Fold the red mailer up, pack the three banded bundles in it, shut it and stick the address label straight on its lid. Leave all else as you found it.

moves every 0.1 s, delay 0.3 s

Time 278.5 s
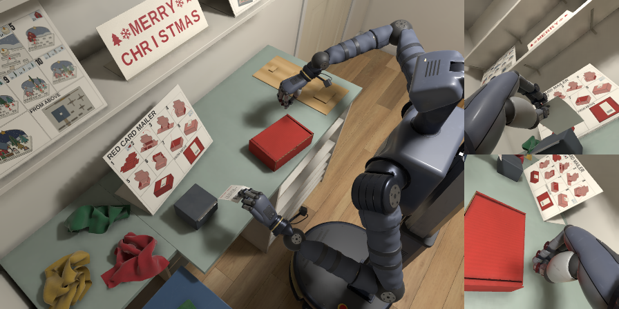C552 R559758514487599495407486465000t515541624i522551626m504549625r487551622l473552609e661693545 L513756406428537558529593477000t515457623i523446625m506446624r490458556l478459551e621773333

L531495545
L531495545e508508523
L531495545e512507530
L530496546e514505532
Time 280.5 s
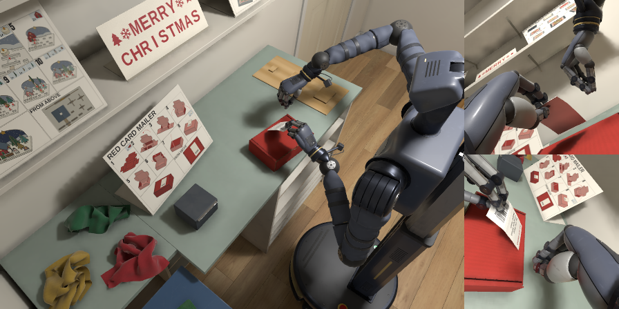C552 R559758514487599495408486465000t514541624i522551626m504549625r487551622l473552609e661693545 L559756481439537570525593472000t515457623i524447625m506446625r490457556l478459551e605787365

R484507463506492490500 L505523495e477498489
R483507464506493490500 L501519496e486498492
R485506465505493490500 L502516497e494499494
R488506467504493491500 L503514499e497500496
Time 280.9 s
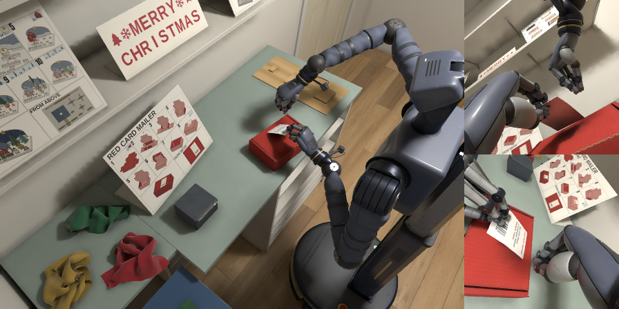C552 R556760506495600498409494458000t514541624i522551626m504549625r487551622l473552609e654691544 L561762480436537567524593471000t515457623i524447625m506446625r490457556l478459551e600787363

R492503479502495495500 L502508499e499500498
L500503499
R500500500500500500500
L501500501
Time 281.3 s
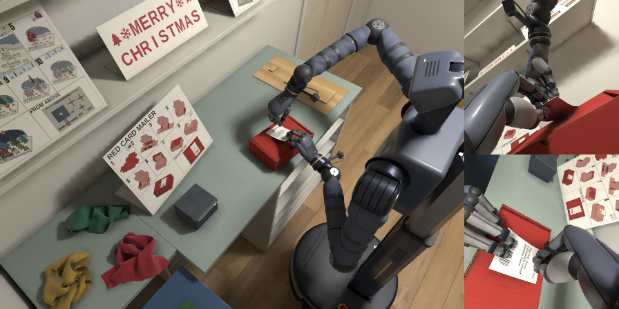C552 R551762492508600505414510449000t514541624i522551626m504549625r487551622l473552609e635686537 L561768479436537567524593471000t515457623i524447625m506446625r490457556l478459551e596786360

hold
R500502500
R498513501
R498523502e493510499
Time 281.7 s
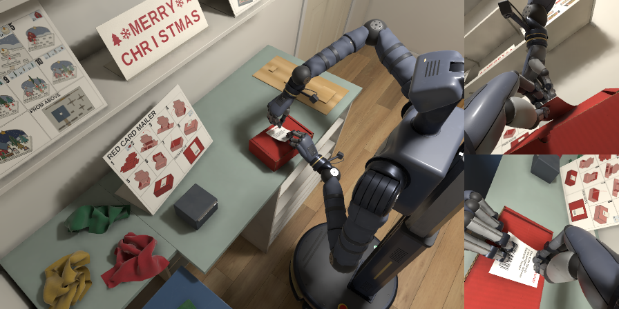C552 R551762492509599505415510449000t514541624i522551626m504549625r487551622l473552609e633686536 L561768479436537567524593471000t515457623i524447625m506446625r490457556l478459551e596786359

R498524502e492509498
R499519500
R500516500
R500513500
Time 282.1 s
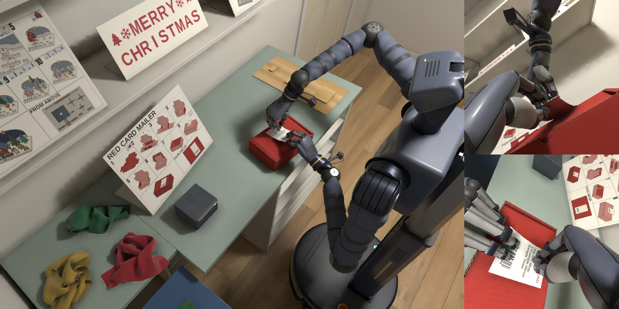C552 R550769492509599505415510449000t514541624i522551626m504549625r487551622l473552609e632689536 L561768479436537567524593471000t515457623i524447625m506446625r490457556l478459551e596786359

R502511500
Ri500501500
Rt501504498
Rt503520491i499493496m501497498
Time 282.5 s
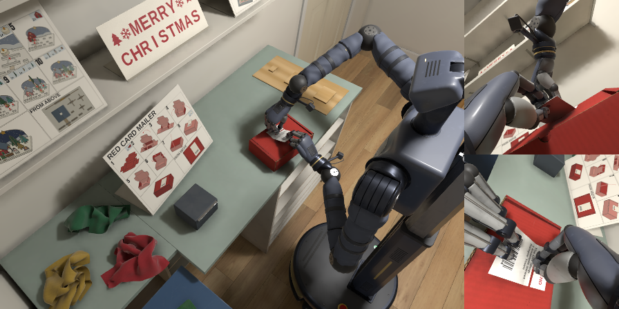C552 R549773492508600505414509449000t514540624i521548625m504549624r487551622l473552609e630692536 L561769479436537567524593471000t515458623i524447625m506447624r490457556l478459551e596786360

R503510501t506534482i498484492m501492496 Lt501491497i498506498m499505498
R503512502t508541474i498479488m501490494 L500499500t500497499i499502499m500502499
R504514502t508540475 L500498500t500501500i500499500m500499500
R504516503t508538476 L500498500500499500500t500502500i501498500m500498500
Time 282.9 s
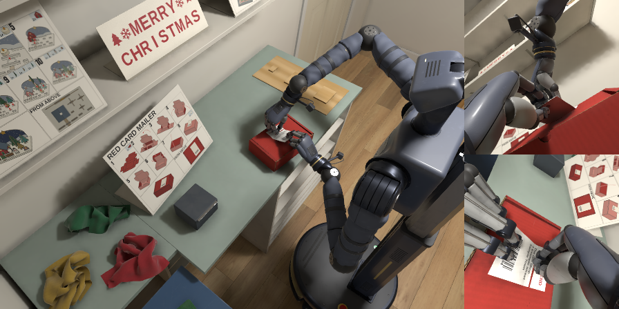C552 R549773492508600505414509449000t513542623i521548624m504548624r487551622l473552609e630692536 L561769479436537567524593471000t515457623i524447625m506447625r490457556l478459551e596786360

R505518503 L500498501t500502500i501496500m500496500
Ri498480489 L500498501t500503499i500495500m500495500
R505518504t507533479i499482491m500491496 L499498501t500508499i500492500m500491500r500501502l500500503
Rt506526485i499487494m500494497 L499499501t500509500i500493501r500502506l500501503
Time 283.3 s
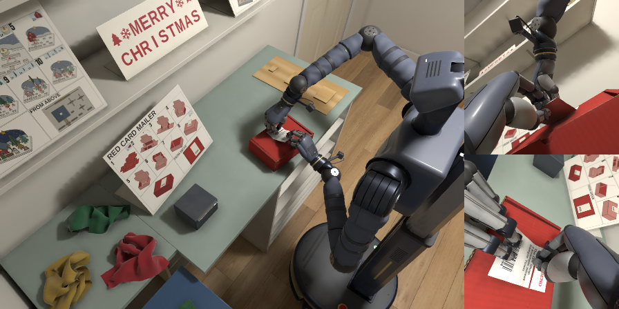C552 R549773491507600505414508449000t513546622i521547624m504548624r487551622l473552609e630692536 L561768479436537567524593472001t515462624i524446625m506445625r490457556l478459551e596786360

Rt504518490i500492496m500497499 L499499501t500508500i500494501r500501504l501502506
Rt504510495i502497499m501500501 Lt500505500m500498501r500501503l500501503
Rt502502498i503501501m500502502 Lr500500502
Rt501497500i501506503m499504503 Ll500500502
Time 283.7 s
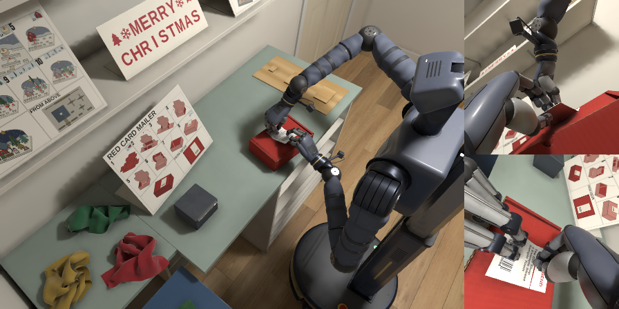C552 R549774491507600505414508449000t511546622i520546624m502548623r487551622l473552609e630692536 L561767479435537567524593472019t515471624i524438625m506437625r490459560l478459553e597786360

R506518502t501498500 Lt499500500r500500502
Rt501500499i502507502 Lt499498500r500500502
Rt503518492i500498498m500499500 L499500501r500500502l500500502
Rt506533482i499489493m501495498 L500500500t500497500r500500502
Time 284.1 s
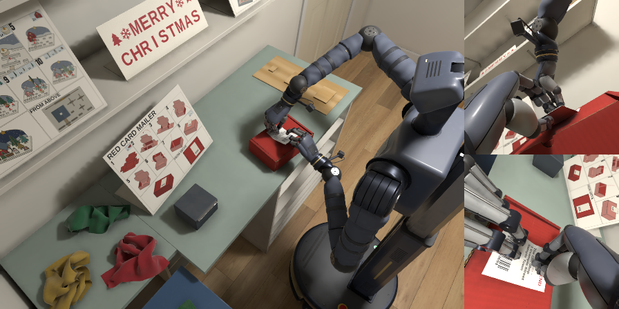C552 R548774492506600505414508449000t512541622i522544624m503548623r487551622l473552609e630692536 L561767479435537567524593472024t515475624i524436625m506435626r490459562l478460557e597786360

Rt508540476i498485491m501493497 L501500499t500497500
Ri499485490 L502499498t500496500r500501501l501500501
Rt510535478i501485491m502492497 L503498497r500501501
L504498497t499495499
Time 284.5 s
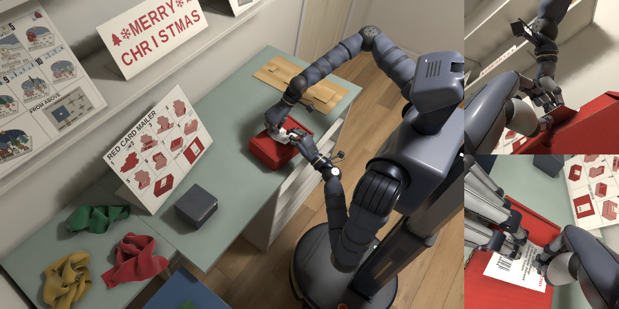C552 R549774491507600505414508449000t511545621i520543623m503548623r487551622l473552609e630692536 L561767479435537567524593472023t515474625i524436625m506435626r490459565l478460559e597786360

L504498496
Ri500484491 L504497496
Rt510534479i499484491m503491497 L505497496t499494498
hold
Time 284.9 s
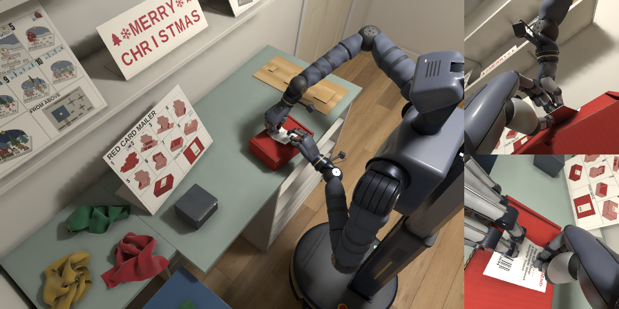C552 R549774492507600505414509449000t511547620i520543622m502548622r487551621l473552609e630692536 L562766478435537567524593472023t515474625i524436625m506435626r490460566l479460560e597786359

Rt509534479 L503498497t498493497
Rm499490496
Rt507534478 L502498498t499494498
hold
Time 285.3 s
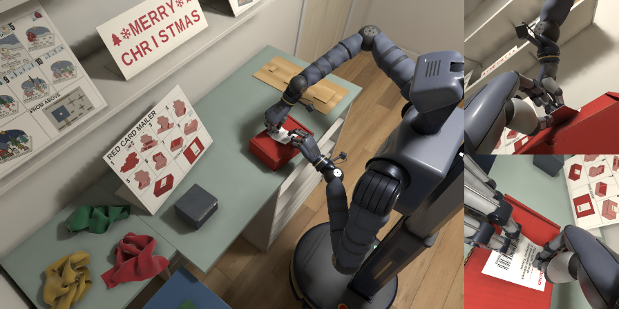C552 R548774492507600506414509449000t514548621i521544623m507549623r487551622l473552609e630692536 L563766477435537567524593472022t515473625i524436625m506435626r490460566l479460560e598786358

L503498498
L504498496
L502499496t500502501
Rt507531480i498485491m498491496 L500499498t501504501
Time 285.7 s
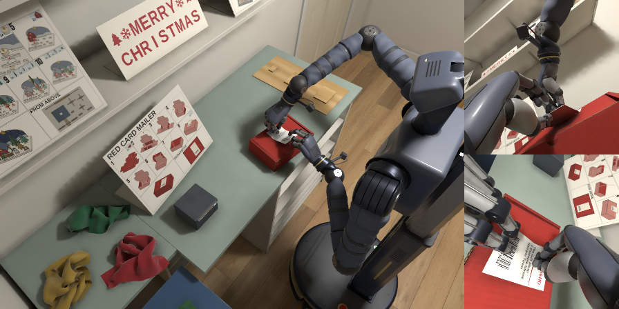C552 R548774492506600506414509449000t514548621i521544623m507549623r487551622l473552609e630692536 L563766476435537567524593472019t515469624i524436625m506435626r490460566l479460560e598786358

Rt506524486i499490495m497494498 L500500500
Rt504516491i500494498m498496500
Rt508528482i500487493m501493498
Rt509533478i500484491m502491497
